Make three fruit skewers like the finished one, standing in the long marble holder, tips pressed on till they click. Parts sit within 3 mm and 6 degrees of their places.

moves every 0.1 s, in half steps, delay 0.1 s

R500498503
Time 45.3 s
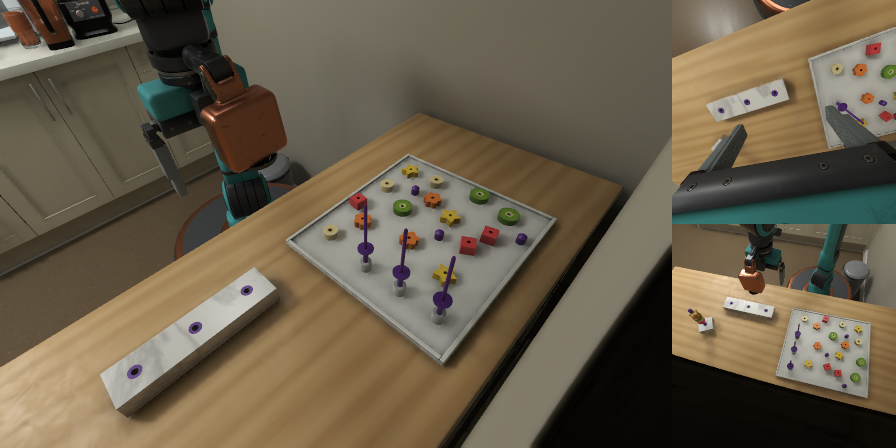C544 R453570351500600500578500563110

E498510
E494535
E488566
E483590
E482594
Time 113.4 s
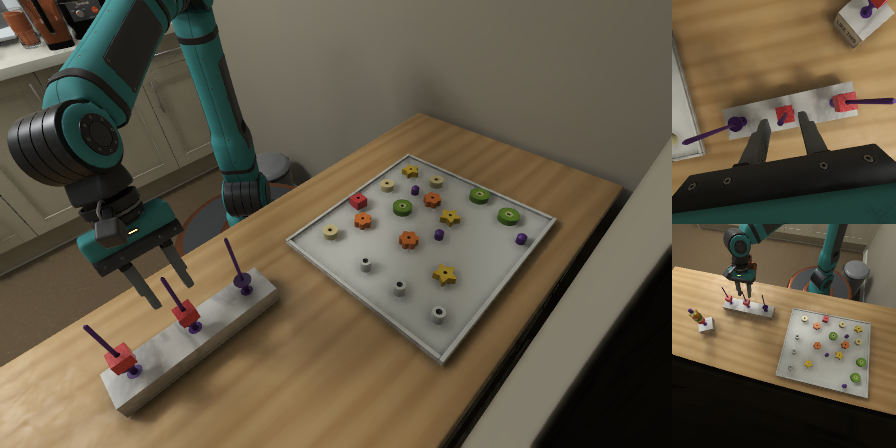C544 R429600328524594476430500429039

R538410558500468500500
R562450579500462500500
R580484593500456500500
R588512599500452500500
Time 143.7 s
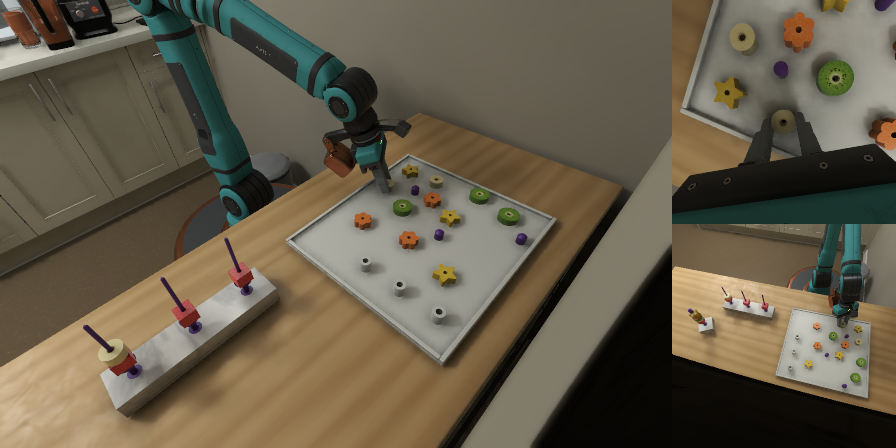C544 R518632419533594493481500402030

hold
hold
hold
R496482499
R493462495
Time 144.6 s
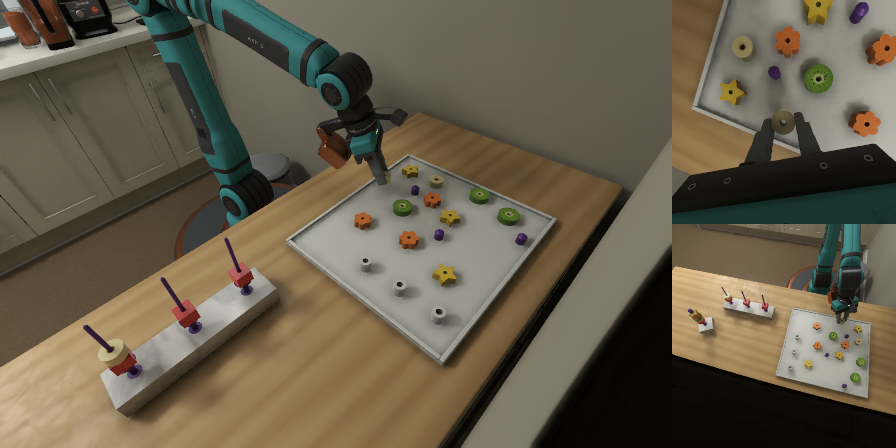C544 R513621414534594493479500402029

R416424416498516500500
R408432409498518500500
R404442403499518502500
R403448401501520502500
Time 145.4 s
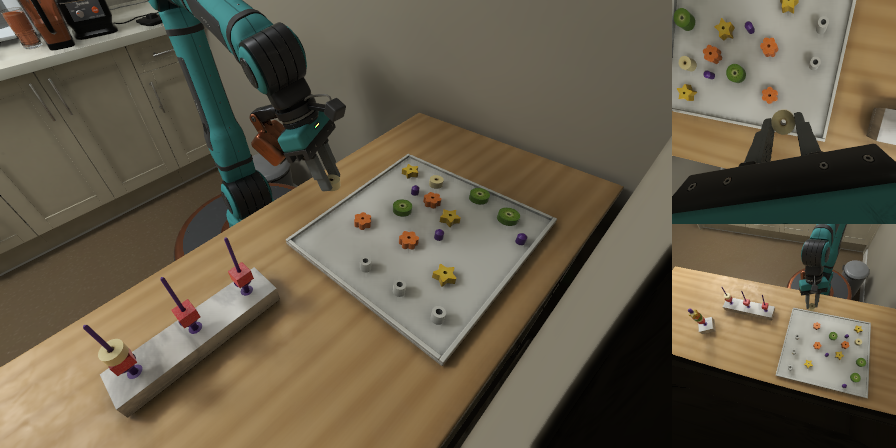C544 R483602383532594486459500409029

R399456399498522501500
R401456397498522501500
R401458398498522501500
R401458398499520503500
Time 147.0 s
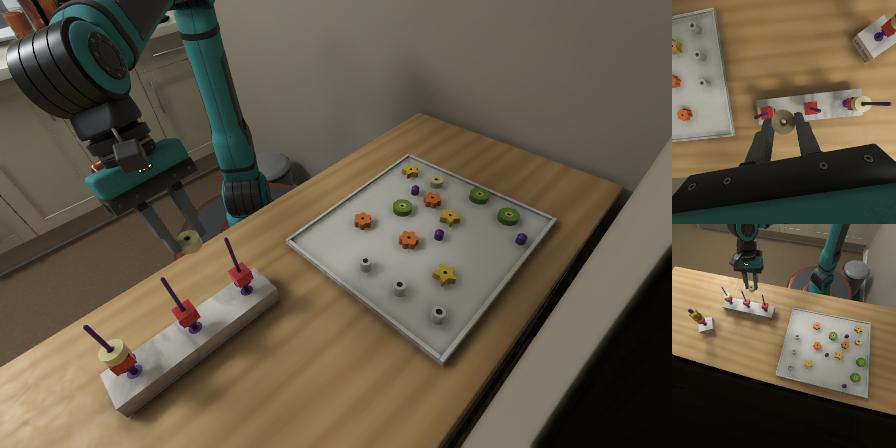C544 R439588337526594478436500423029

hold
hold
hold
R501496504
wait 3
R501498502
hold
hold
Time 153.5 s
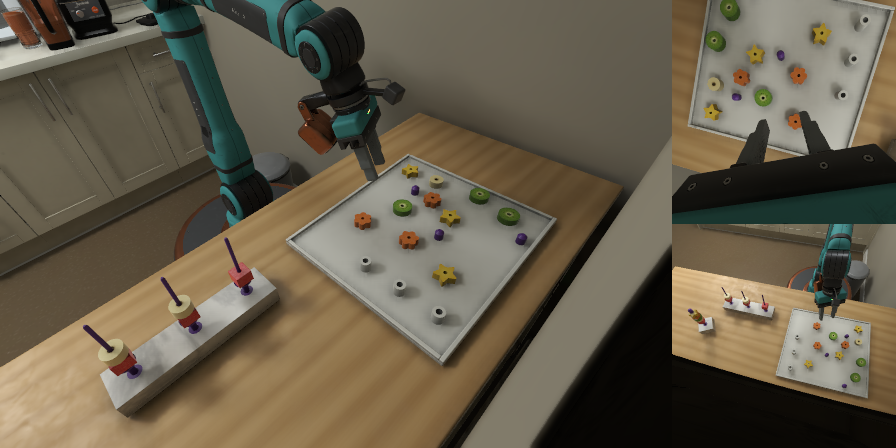C544 R514602395532594489469499405043

R612532588501486497500
R609538587501488498500
R606546583501488498500
R596554576502490500500
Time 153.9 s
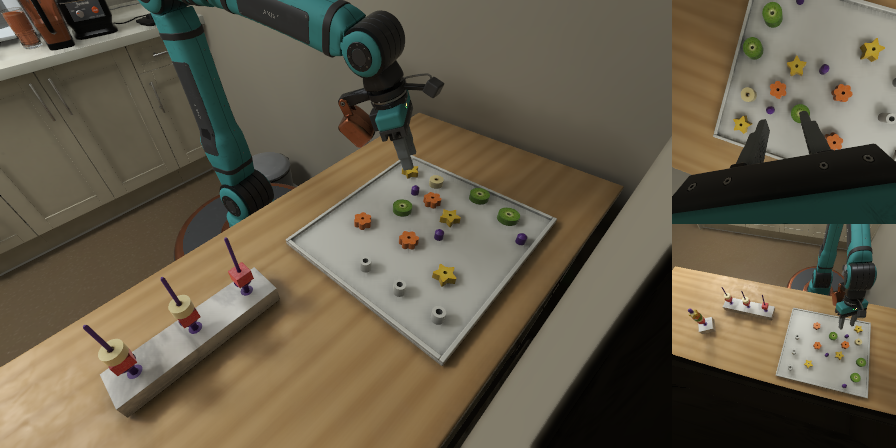C544 R532608409533594491476499403043

R584560566502490500500
R561562550
R540556532
R520544516500498498500
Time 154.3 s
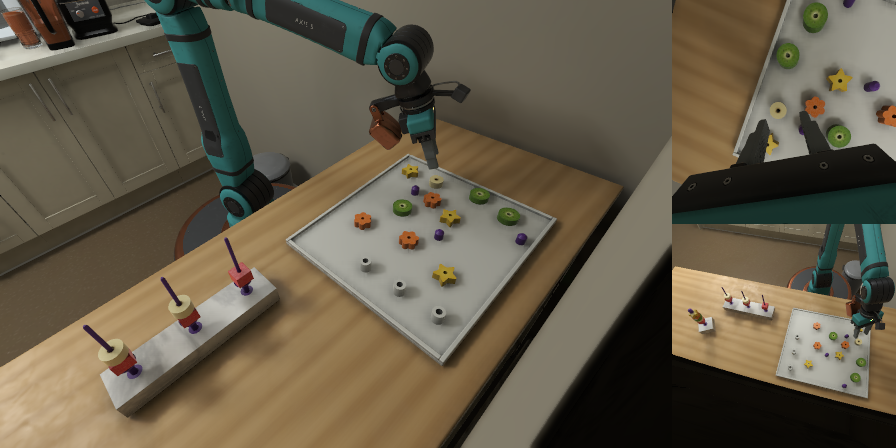C544 R545618419533594493480500402043

R508528509
hold
hold
R498500500
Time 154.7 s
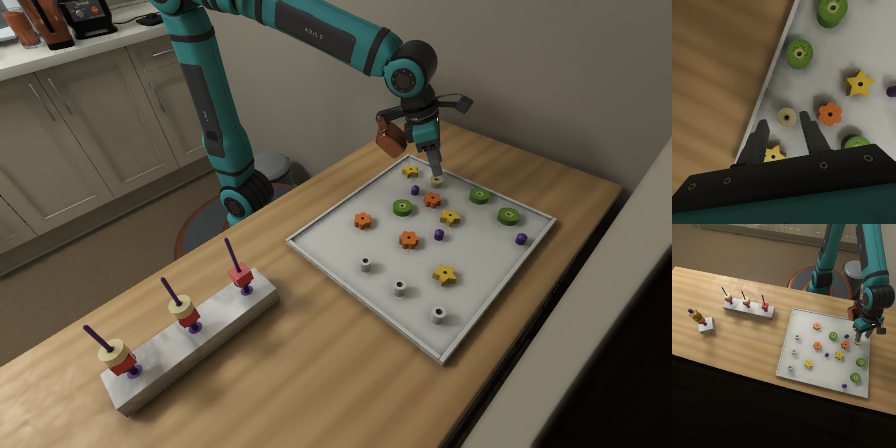C544 R547623421534594493481500402043

hold
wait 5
R498498498
R495498497
hold
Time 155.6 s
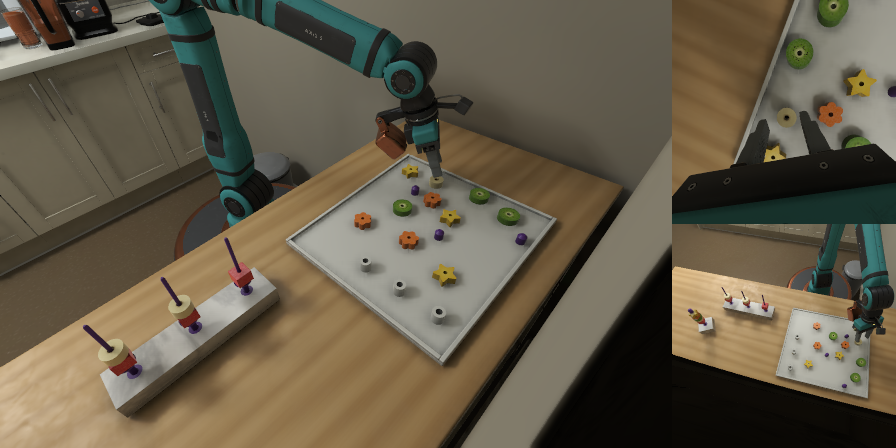C544 R547623420534594493481500402043

hold
hold
hold
R500512500
R500526500
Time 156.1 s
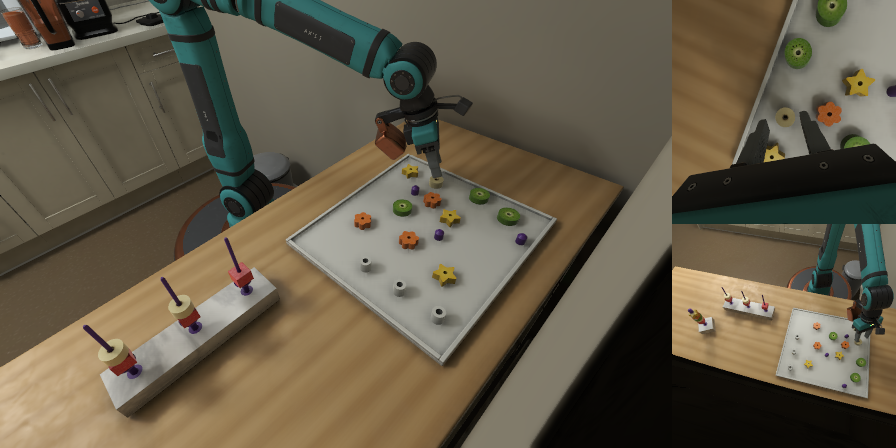C544 R547623420534594493481500402043

R500540500
R498544500
R498536500
R498526500
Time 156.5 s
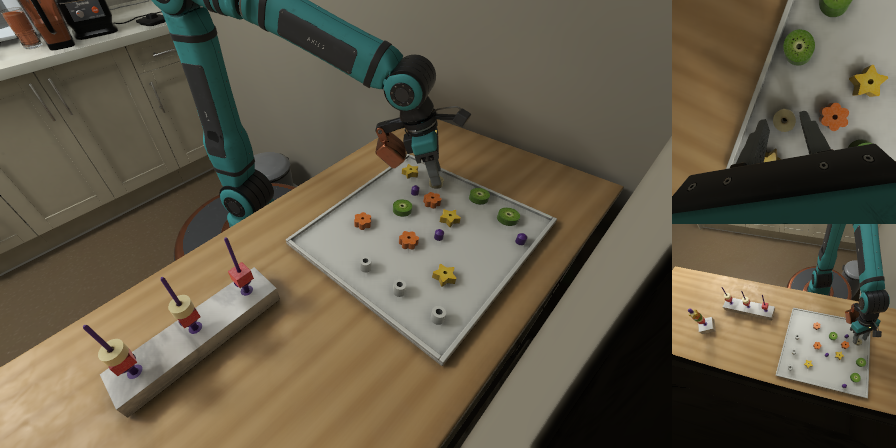C544 R547631420534594493481500402043

hold
hold
hold
R496498501500500500497
hold
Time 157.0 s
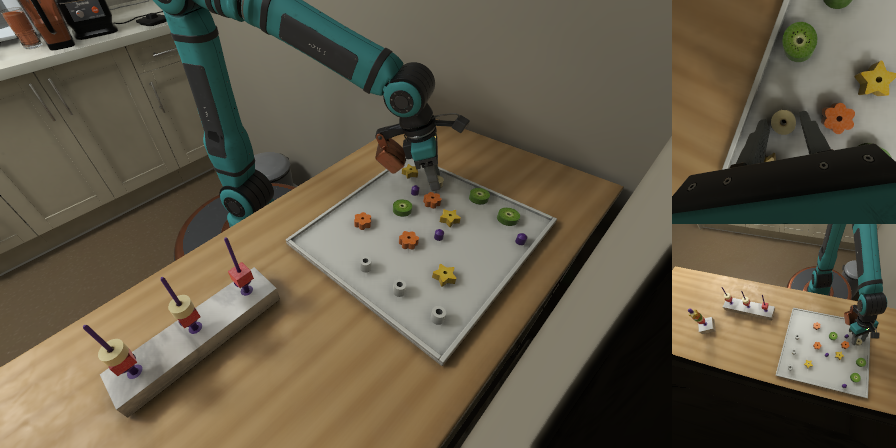C544 R547632420534594493481500402043

hold
R498498500500500500497
hold
R498498500500500500497
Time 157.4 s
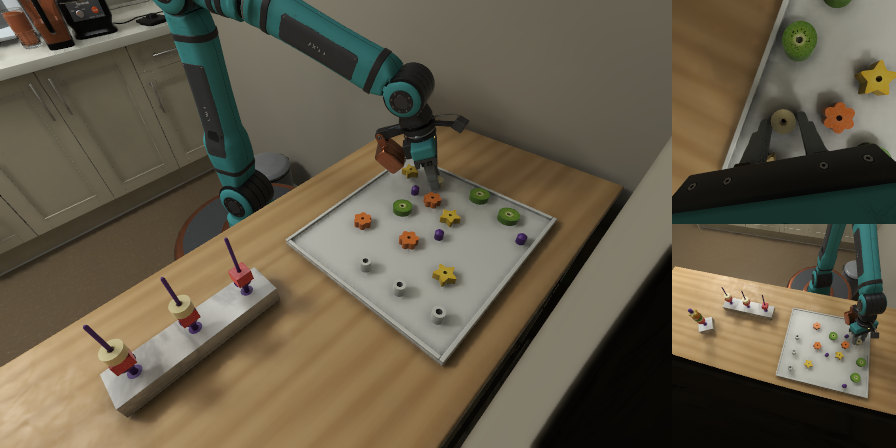C544 R547632420534594493481500402037

hold
R498496500500500500497
hold
R498496500500500500497
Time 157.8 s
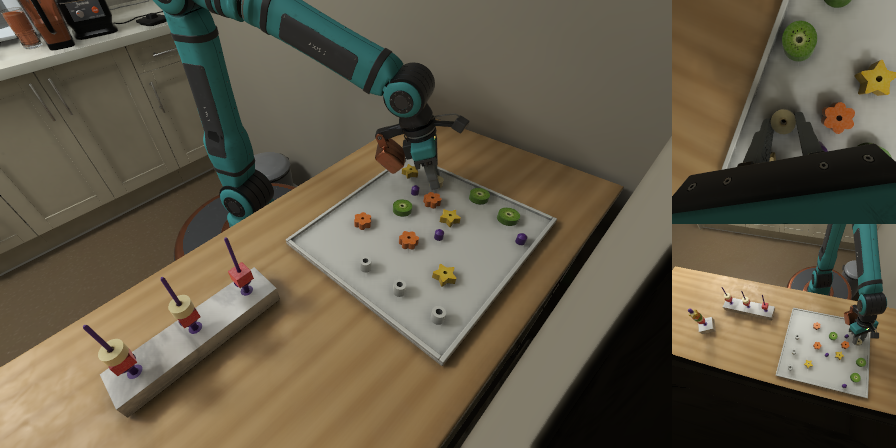C544 R547632420533594493481500402032

R498498500
hold
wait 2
R493484497500500500497
R484470491
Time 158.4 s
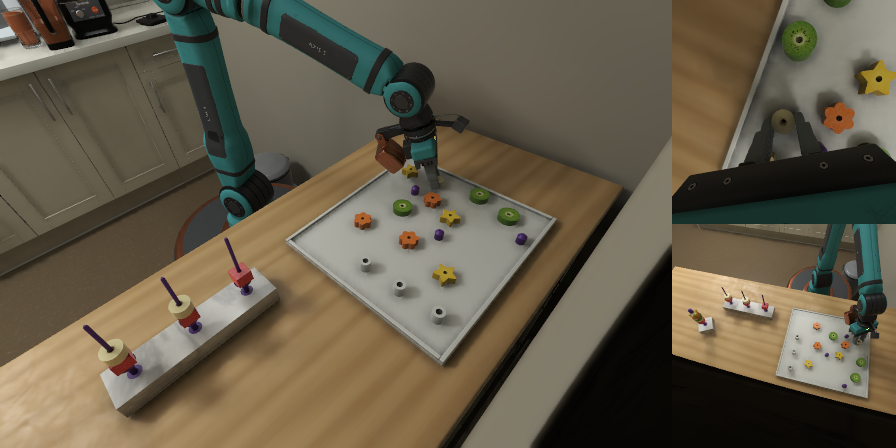C544 R547632420533594493481500402030

R465456476500502500500
R446448462500506498500
R425442447500510500500
R409440435500514500500
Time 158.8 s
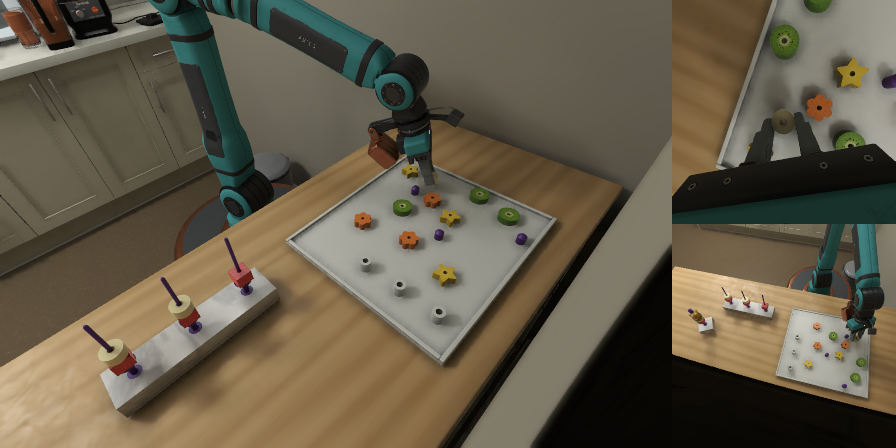C544 R540625414533594493479500402029

R398442428500516500500
R394446425500518500500
R393450423500518500500
R392452421498520501500
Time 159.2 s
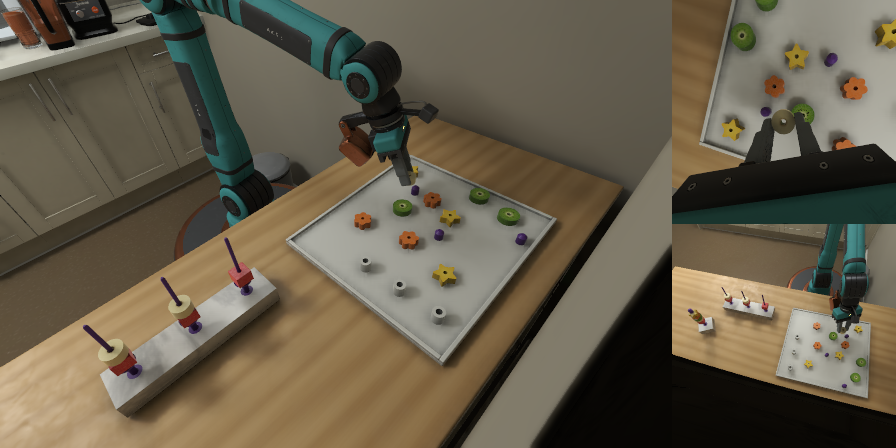C544 R523615402533594490470501405030

R391452421498522501500
R390452422498522501500
R389452423499522503500
R391454422499522503500
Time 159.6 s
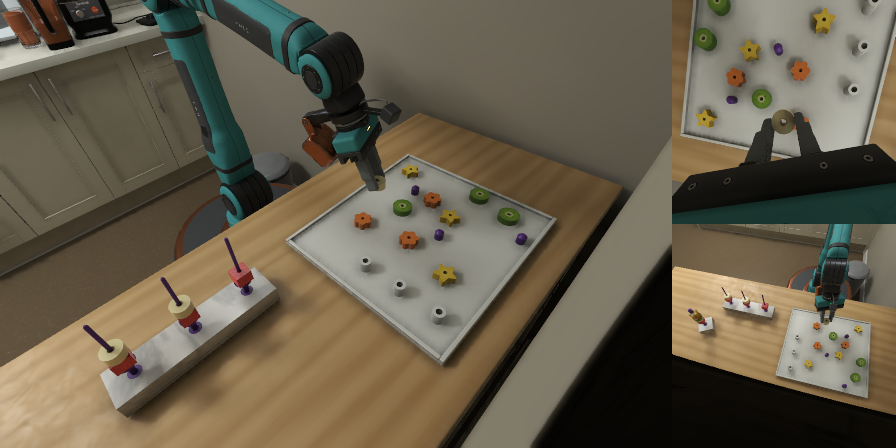C544 R505608389532594486459500409030

R390454422499522503500
R391452422500522500500
R391454422500522500500
R391454422498520501500
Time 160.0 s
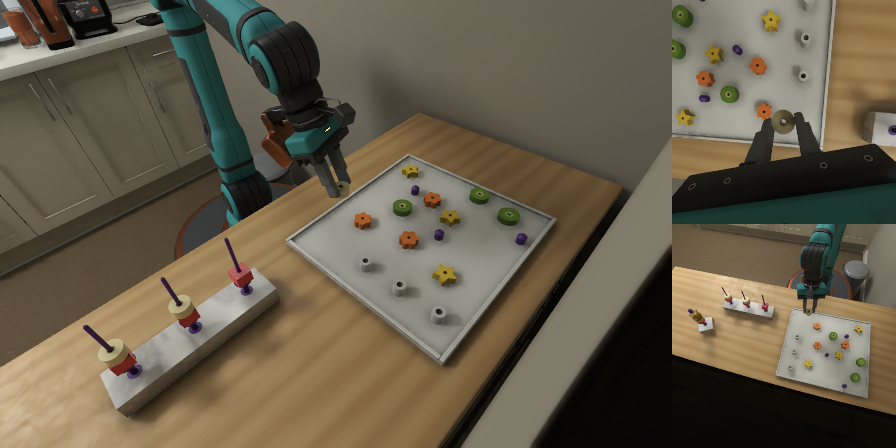C544 R487600376530594483448501415030

R391454421498520501500
R392454422499518503500
R398456425499516503500
R406460432500514503500
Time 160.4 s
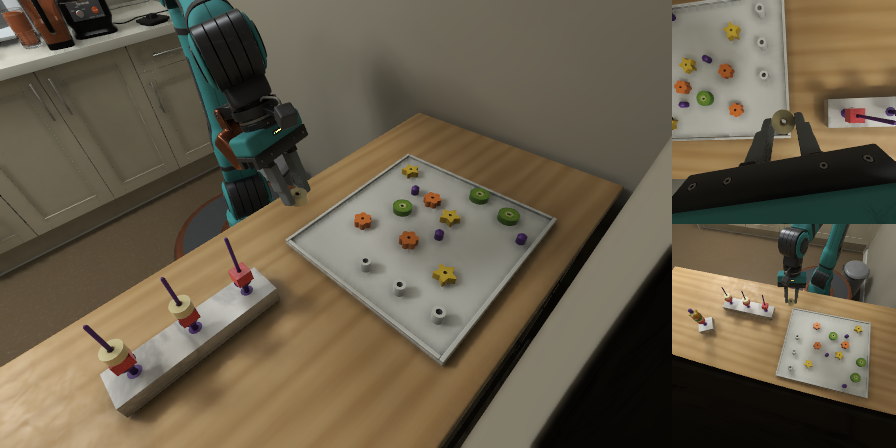C544 R470593363528594480440501420030

R423466445498510501500
R439474459
R459482472
R475490482
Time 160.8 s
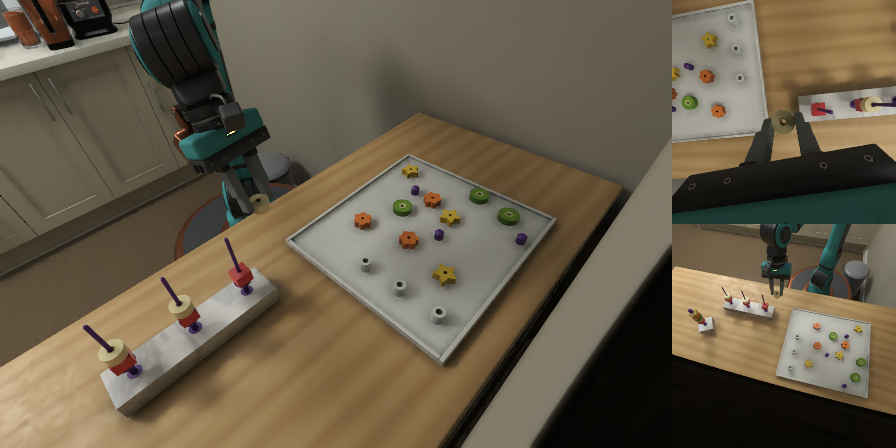C544 R459588355527594478436500423030

R485492491
hold
hold
R500498503
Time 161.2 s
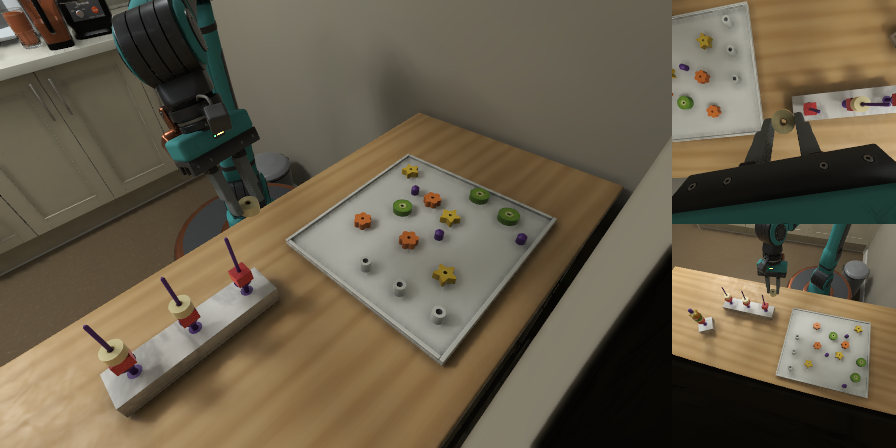C544 R457588354526594478436500423030

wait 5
R500498503
hold
hold
R492498494
R483498483
R470498467
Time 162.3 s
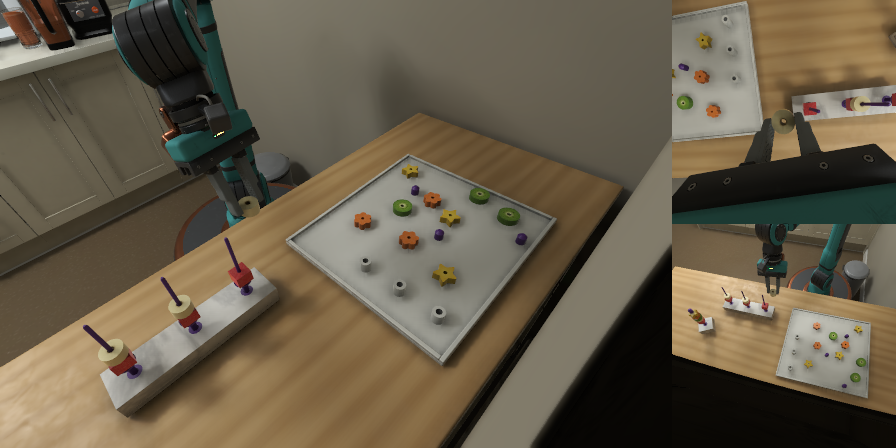C544 R456588353526594478436500423030

R463500458
R460502458
R467504463
R475508476
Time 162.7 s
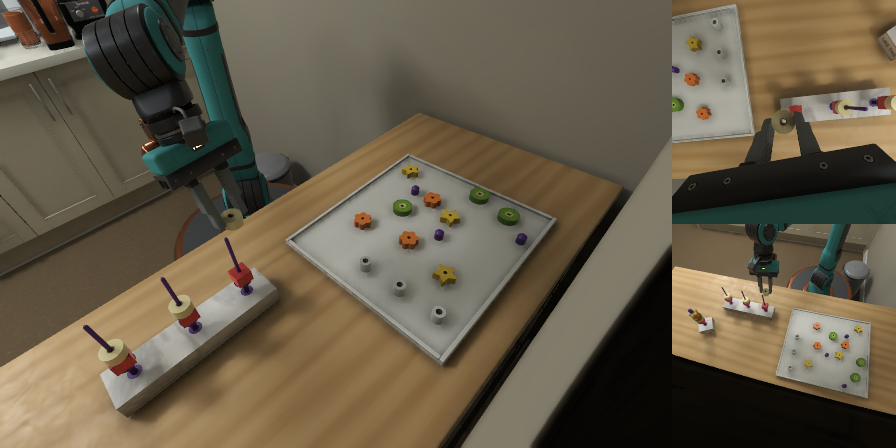C544 R450588346526594478436500423030

R486514486
R493520495
R497522500
R500530503
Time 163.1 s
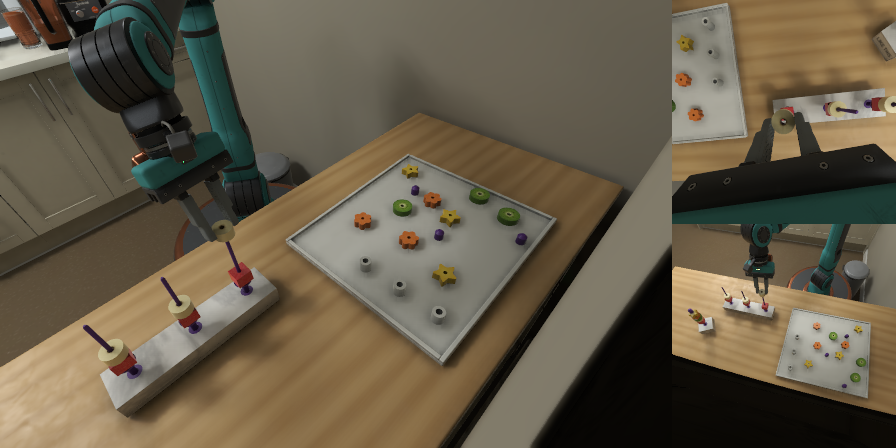C544 R448591344526594478436500423030

R500540503
R500562503
R498576501
R500580503
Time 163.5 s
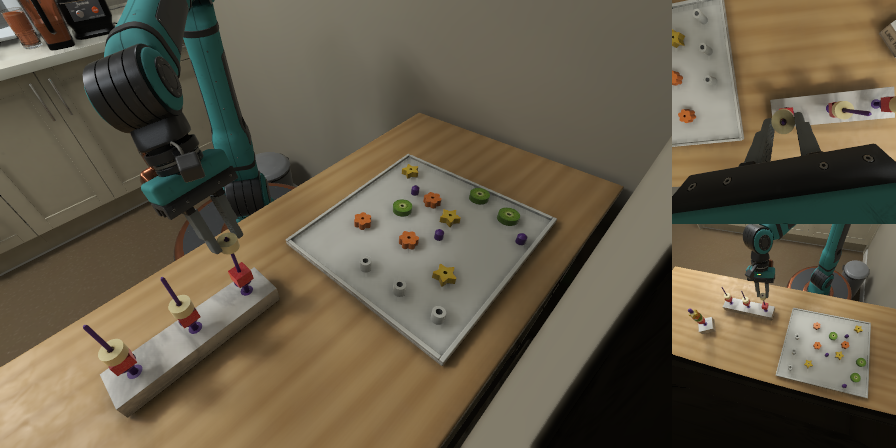C544 R448601344526594478436500423030

R500570503
R500550503
R500532503
hold
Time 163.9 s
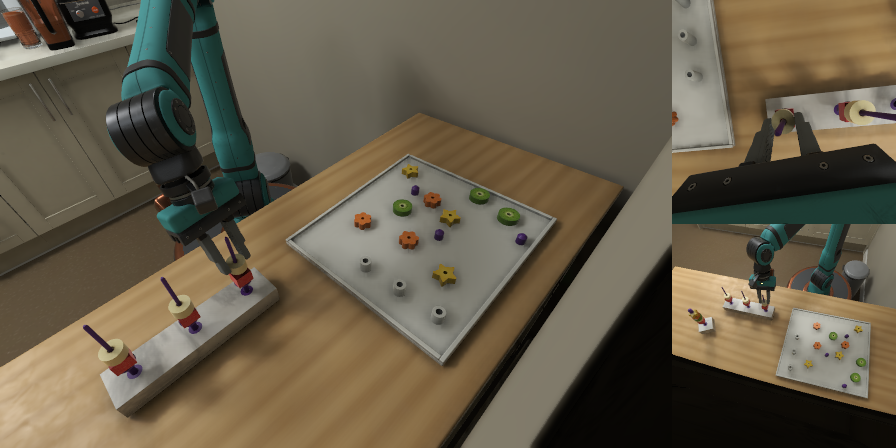C544 R448611344526594478436500423030

hold
hold
hold
R500498503500500500513
hold
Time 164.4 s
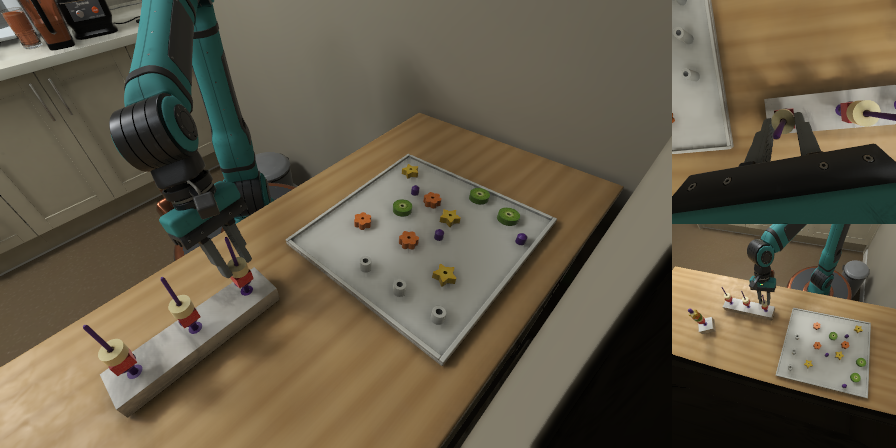C544 R448612344526594478436500423033

hold
hold
hold
hold
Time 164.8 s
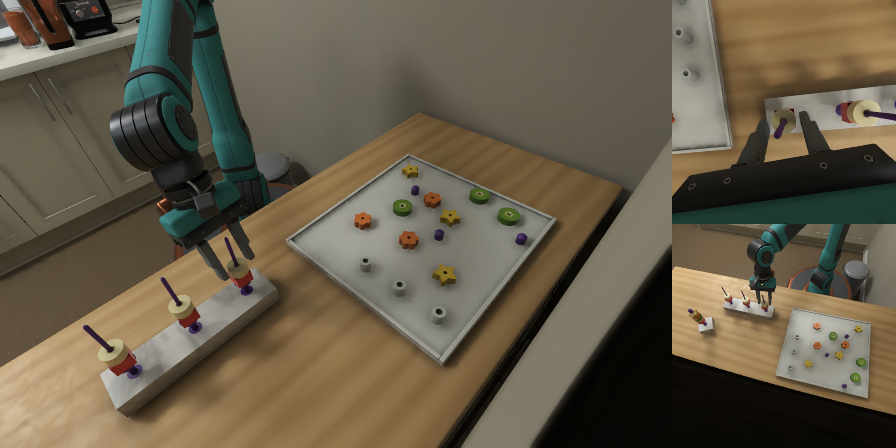C544 R448612344526594478436500423043

R497480503
R495462504
R495432507
R495408509
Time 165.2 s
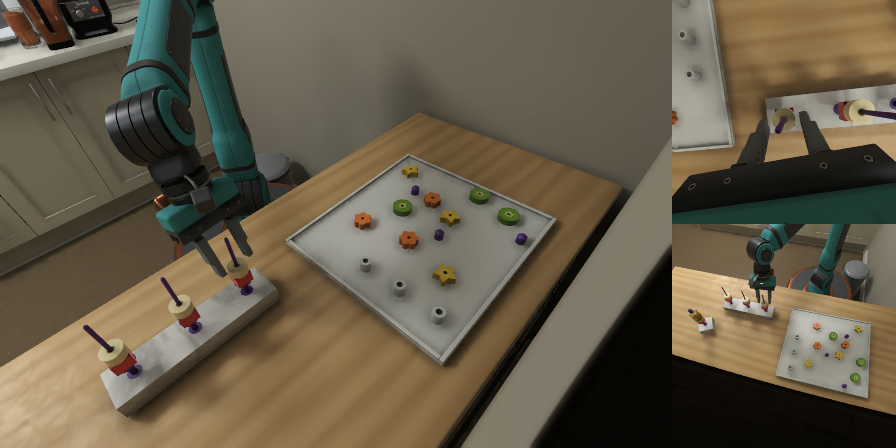C544 R448608344526594478436500423043

R501392517500498500500
R513390525500496500500
R539414541500492500500
R561446553500492500512
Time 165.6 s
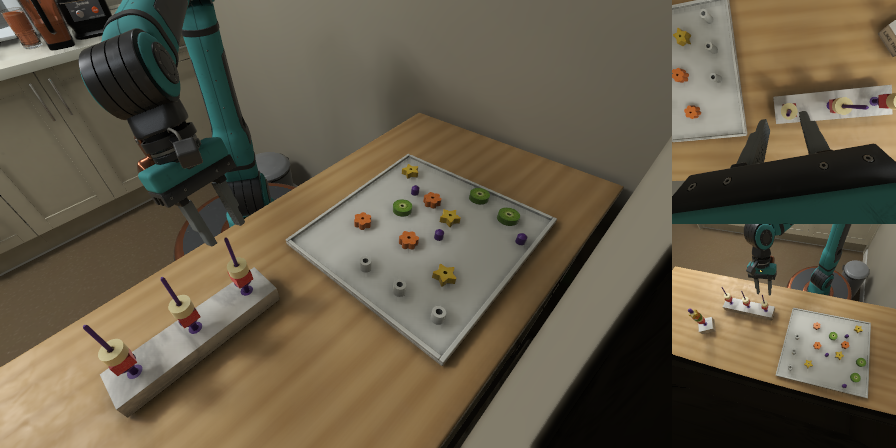C544 R450590348526594479438500422043

R584486566500490500500
R600518574500488500500
R609538578500486497500
R613548581500484497500
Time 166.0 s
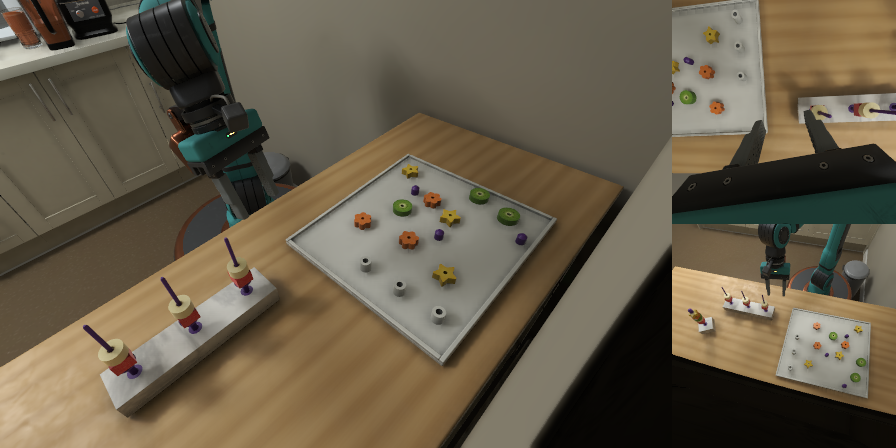C544 R465591359527594480443499418055

R612552580500484497500
R614552580500484500500
R613552580500484500500
R614552580500484500500
